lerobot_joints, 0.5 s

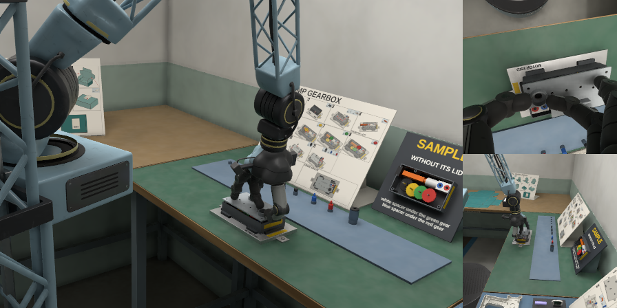R joints 47 38 23 128 -17 14 -74, 531 -194 56, 11 13 -99, 47 87 17, 20, tips 0 -24 158, 30 95 176, 0 19 161, -30 94 176. Torso joints 539. Camera -465 -759 579, 79 53 -32, 57 -82 5
{"j1.pos": 47.1, "j2.pos": 38.1, "j3.pos": 22.6, "j4.pos": 128.2, "j5.pos": -17.1, "j6.pos": 14.3, "j7.pos": -74.2, "grip.pos": 13, "thumb_x.pos": 0.0, "thumb_y.pos": -24.2, "thumb_z.pos": 158.5, "index_x.pos": 30.3, "index_y.pos": 94.5, "index_z.pos": 176.0, "middle_x.pos": 0.0, "middle_y.pos": 19.4, "middle_z.pos": 160.7, "ring_x.pos": -30.3, "ring_y.pos": 94.3, "ring_z.pos": 175.9, "t1.pos": 539.3}

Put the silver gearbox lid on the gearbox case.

{"j1.pos": 46.6, "j2.pos": 38.8, "j3.pos": 22.0, "j4.pos": 128.1, "j5.pos": -17.4, "j6.pos": 13.6, "j7.pos": -74.0, "grip.pos": 4, "thumb_x.pos": 0.0, "thumb_y.pos": -13.0, "thumb_z.pos": 153.1, "index_x.pos": 30.3, "index_y.pos": 94.1, "index_z.pos": 176.2, "middle_x.pos": 0.0, "middle_y.pos": 1.3, "middle_z.pos": 150.5, "ring_x.pos": -30.3, "ring_y.pos": 94.4, "ring_z.pos": 175.9, "t1.pos": 539.4}
